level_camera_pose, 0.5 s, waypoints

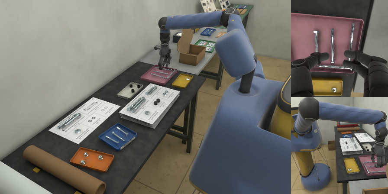R 127 825 1677, 0 100 2, 49 -1 87, 38, tips 0 -40 168, 15 21 160, -15 20 161. Base. Camera 881, -1 55 83, 100 2 0
R532706669500600502549499587038t500500500i500500500m500500500 B500500500

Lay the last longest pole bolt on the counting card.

R535706672499600500549500587017t500520491i500496500m500496500
